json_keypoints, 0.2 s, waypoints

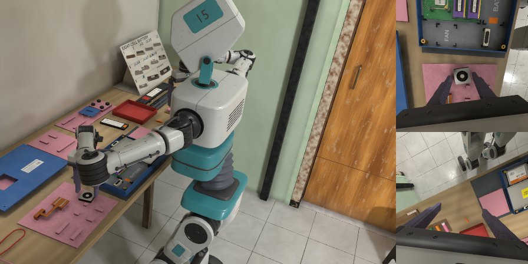R 304 -355 175, 0 0 -100, 55 83 0, 128. L 380 301 36, 0 1 -100, -98 -21 0, 63. Base. Camera -409 1313 1094, 29 -81 -51, -91 -40 12
{"right": {"points": [303.8, -355.4, 294.6, 263.2, -416.8, 174.3, 344.8, -293.3, 174.8]}, "left": {"points": [379.5, 299.6, 156.1, 338.8, 291.9, 36.0, 420.5, 309.1, 36.3]}, "base": [0.0, 0.0, 0.000]}

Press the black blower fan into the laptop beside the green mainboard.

{"right": {"points": [303.8, -355.4, 294.6, 263.2, -416.7, 174.4, 344.8, -293.3, 174.9]}, "left": {"points": [378.8, 300.4, 145.1, 338.2, 292.7, 25.0, 419.9, 309.9, 25.3]}, "base": [0.1, -0.1, 0.000]}
